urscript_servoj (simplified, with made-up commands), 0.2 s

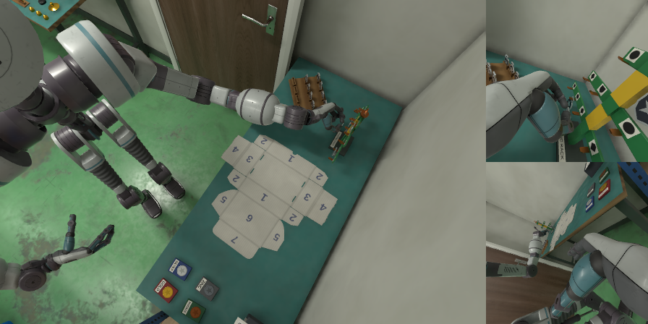R joints -6 80 -30 120 164 -46 -38, 236 -210 85, -56 83 -3, 81 53 -26, 119, tips 21 -14 152, 30 130 154, 6 130 155. L joints 19 32 27 92 -15 -58 122, 597 843 76, 77 32 -55, 41 -91 4, 1, tips 24 -43 133, 27 -72 136, 9 -56 78. Torso joints 481. Base. Camera 739 139 1183, -26 22 -94, 67 75 0
right: servoj([-0.1040, 1.3970, -0.5297, 2.0919, 2.8591, -0.8017, -0.6711])
right: rq_move(0)
right: set_thumb([0.021, -0.014, 0.152])
right: set_index([0.030, 0.130, 0.154])
right: set_middle([0.006, 0.130, 0.155])
left: servoj([0.3318, 0.5552, 0.4790, 1.6140, -0.2620, -1.0133, 2.1336])
left: rq_move(253)
left: set_thumb([0.024, -0.043, 0.133])
left: set_index([0.027, -0.072, 0.136])
left: set_middle([0.009, -0.056, 0.078])
set_torso([0.481])
set_base([0.000, 0.000, 0.0000])

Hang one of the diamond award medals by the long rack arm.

right: servoj([-0.1028, 1.3963, -0.5301, 2.0912, 2.8582, -0.8023, -0.6692])
left: servoj([0.3571, 0.5599, 0.4655, 1.5966, -0.2664, -1.0352, 2.1241])
left: rq_move(255)
left: set_thumb([0.025, -0.049, 0.131])
left: set_index([0.028, -0.067, 0.133])
left: set_middle([0.009, -0.056, 0.079])
set_base([0.000, 0.000, -0.0002])
